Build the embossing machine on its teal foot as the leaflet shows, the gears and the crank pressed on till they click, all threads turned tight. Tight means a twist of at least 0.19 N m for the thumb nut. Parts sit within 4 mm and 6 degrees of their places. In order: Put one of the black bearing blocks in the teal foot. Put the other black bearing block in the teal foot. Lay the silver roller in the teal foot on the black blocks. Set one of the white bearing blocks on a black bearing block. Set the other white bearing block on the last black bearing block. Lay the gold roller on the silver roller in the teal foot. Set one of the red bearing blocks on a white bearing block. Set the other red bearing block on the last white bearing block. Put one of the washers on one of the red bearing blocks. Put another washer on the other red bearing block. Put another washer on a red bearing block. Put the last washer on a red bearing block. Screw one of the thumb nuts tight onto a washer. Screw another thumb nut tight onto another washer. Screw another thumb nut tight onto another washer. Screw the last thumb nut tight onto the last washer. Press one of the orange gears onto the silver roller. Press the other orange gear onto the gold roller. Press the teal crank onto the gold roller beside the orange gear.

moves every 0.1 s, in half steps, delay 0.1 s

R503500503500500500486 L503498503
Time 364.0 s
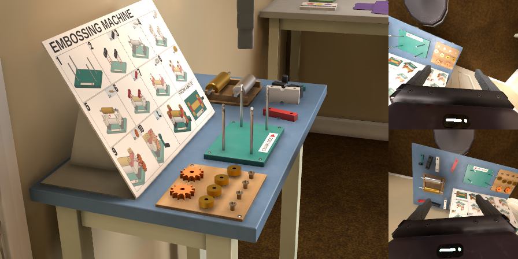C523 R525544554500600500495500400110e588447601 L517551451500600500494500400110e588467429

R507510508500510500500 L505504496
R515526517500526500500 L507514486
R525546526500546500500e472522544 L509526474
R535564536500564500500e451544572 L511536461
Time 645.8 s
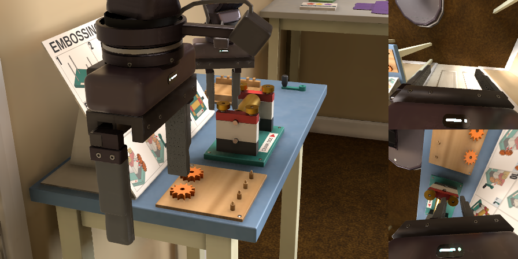C523 R511597501500600500400500496033e576494523 L490564357500600500465500406110e553475320

hold
R503498500500500500484
hold
hold
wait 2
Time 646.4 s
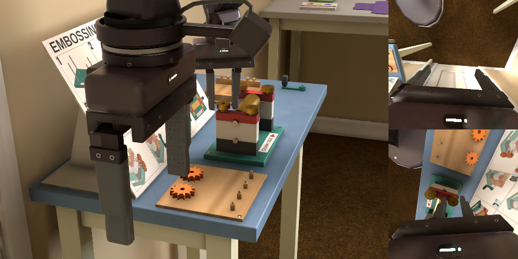C523 R511597501500600500400500495031e576494522 L490564357500600500465500406110e553475320

hold
R503500503500508500500
R503500503500546500500
R503500503500586500492
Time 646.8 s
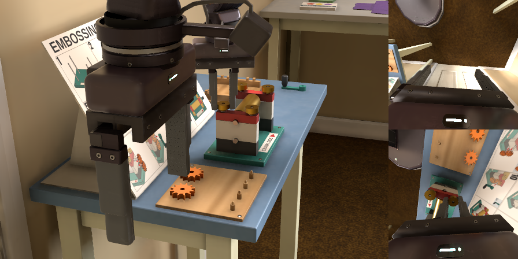C523 R511597501500600500400500502023e576494522 L490564357500600500465500406110e553475320

R501500502498604501500
R501500502500608500500
R503500503500608500500
R503500503500608500500
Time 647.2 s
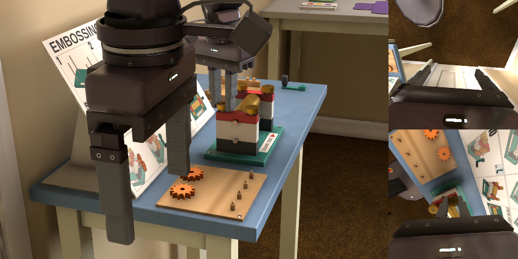C523 R511597501500600500431500572023e577500525 L490564357500600500465500406110e553475320

R503500503500608500500
R504500502501608502500e495508497
R504500502501608502500e496498495
R503500500500608500500e495498494
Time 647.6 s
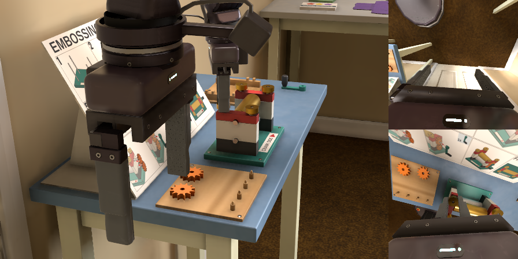C523 R511597501500600500506500600023e577504527 L490564357500600500465500406110e553474320

R504500502500606500500e495498494
R504500502500606500500e496500495
R503500500500608500500e495502494
R503500500500608500500e495502494
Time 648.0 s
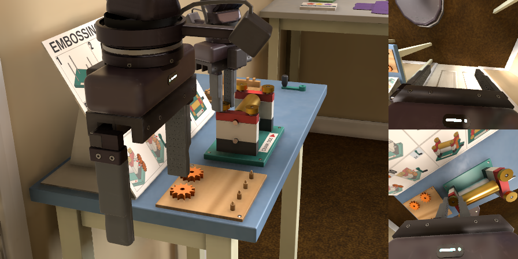C523 R511597501500600500577500563023e577503527 L490564357500600500465500406110e553474320

R503500500500608500500e496502495
R503500500500608500500e493508495
R503500500500608500500e493506495
R503500500500608500500e496502495
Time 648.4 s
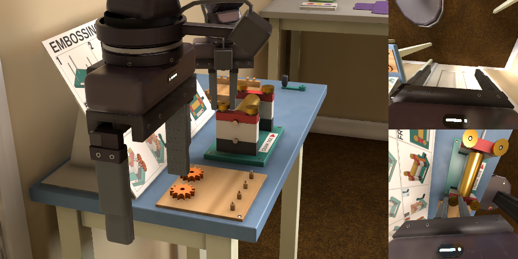C523 R511597501500600500599500486023e577504527 L490564357500600500465500406110e553475320

R503500500500606500500e495502494
R503500500500606500500e497502497
R501500502500608500500e495498494
R501500502500608500500
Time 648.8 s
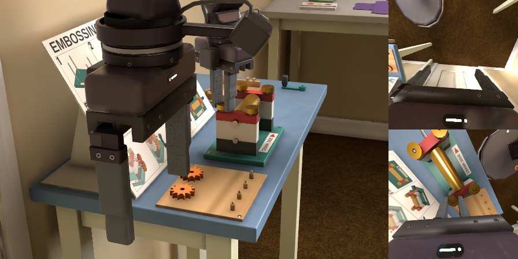C523 R512597501500600500557500418023e577504527 L490564357500600500465500406110e553475320

R501500502500608500500e496500495
R501500502500608500500
R501500502500608500500e498516501
R501500502500602500500
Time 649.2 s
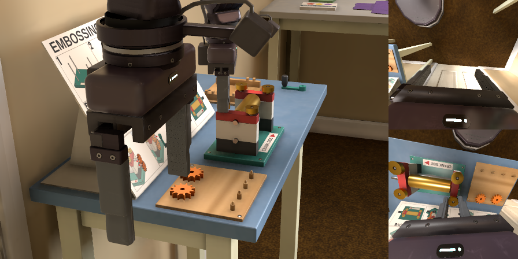C523 R512597501500600500479500402023e577504527 L490564357500600500465500406110e553475320

R501500502500576500500e500504500
R501500502498548501500
R501500502500524500500e495496494
hold
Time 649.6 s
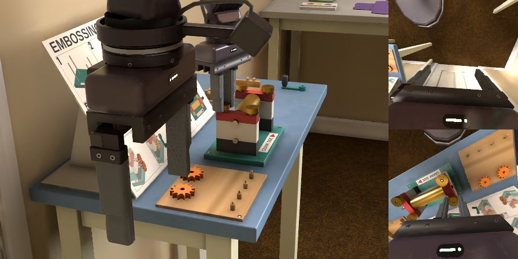C523 R512597501500600500434500425023e577506527 L490564357500600500465500406110e553475320

hold
hold
R501500502500500500510
hold
hold
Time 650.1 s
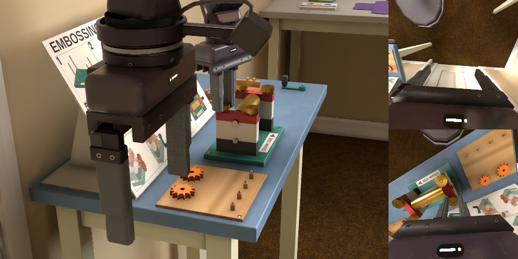C523 R512597501500600500433500426023e577505527 L490564357500600500465500406110e553474320

hold
R504498502500492500500
R506498500498454501500
R506498500498412501500
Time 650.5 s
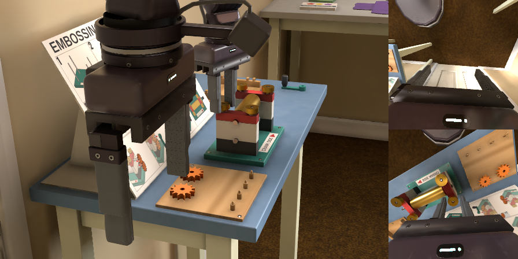C523 R511597501500600500438500421033e577505527 L490564357500600500465500406110e553474320

R503498500500396500500e492476485
R501498502500394500500
R501498502500392500500
R503498500500392500500e495474486
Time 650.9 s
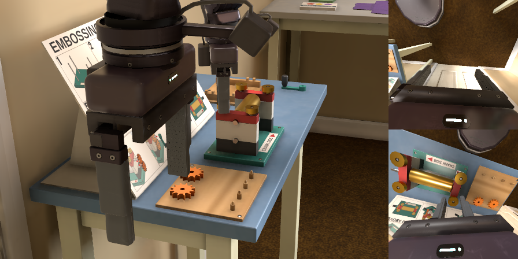C523 R511597501501600500512500401033e577500525 L490564357500600500465500406110e553475320

R504498502500392500500
R504498502501392502500e494490490
R503500500500394500500
R503500500500392500500e496502495
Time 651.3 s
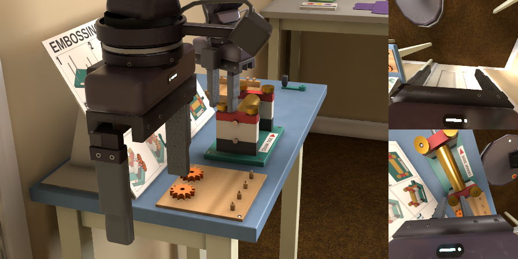C523 R512597501500600500581500442033e576496523 L490564357500600500465500406110e553474320

R501498502498392501500e497508500
R504500502500392500500
R503498503500394500500e496502495
R503498500500394500500e497510500
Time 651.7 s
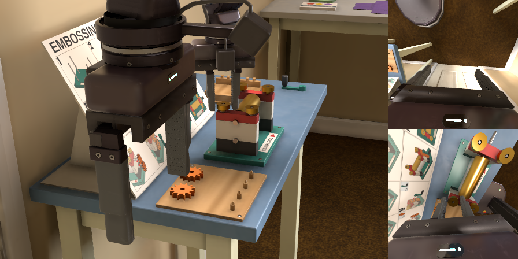C523 R512597501500600500598499520033e576495523 L490564357500600500465500406110e553474320

R503500500498392501500
R503500500500392500500e496506498
R503498500500392500500
R503500503500392500500e497502497
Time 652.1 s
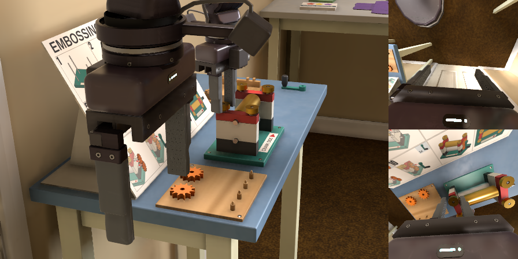C523 R511597500500600500552500585033e576496523 L490564357500600500465500406110e553474320

R501498502498392501500e499504498
R503498500500392500500e497502497
R504498502500392500500e497500497
R504500502500394500500e497500497
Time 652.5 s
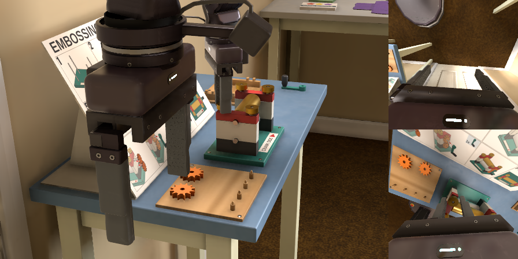C523 R511597501500600500472500596033e576495523 L490564357500600500465500406110e553475320

R503500500500394500500e497502497
R501498502500392500500e497502497
R501498502500392500500e496502495
R503498500500398500500e496506498
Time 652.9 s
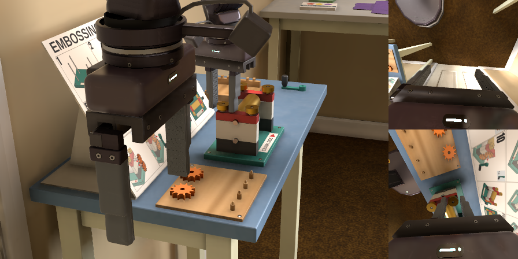C523 R511597501500600500411500545033e576495523 L490564357500600500465500406110e553475320

R503498500500422500500
R504500502498452501500
R503500500500478500500
R503498500500494500500
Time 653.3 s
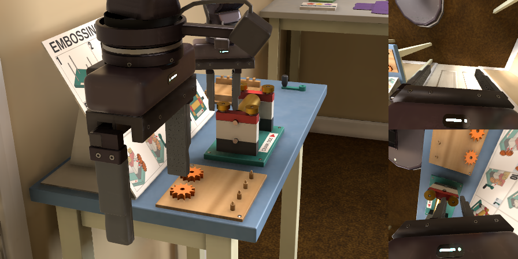C523 R512597501500600500400500496033e576495523 L490564357500600500465500406110e553474320

hold
R504498502500500500484
hold
hold
hold
